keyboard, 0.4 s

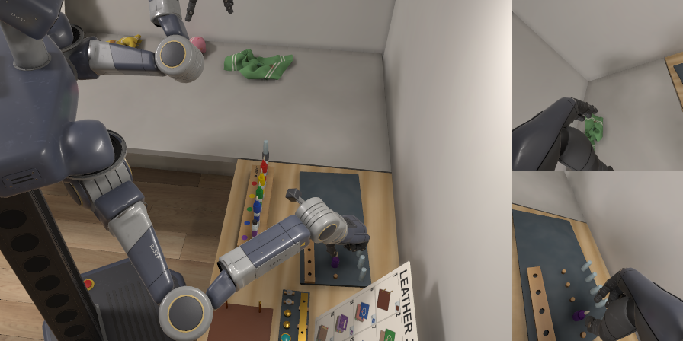R 198 961 675, -1 100 0, 80 1 60, 13, tips 15 27 124, 15 67 126, 7 44 74, -10 40 66, -22 39 59. L -125 660 1224, 0 100 0, -91 0 -40, 96, tips 15 12 123, 21 -106 124, 4 -106 125, -13 -107 122, -28 -104 102. Base. Camera 1041, 0 72 69, 100 0 0

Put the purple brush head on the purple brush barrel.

R> a3 f14 s1 x1
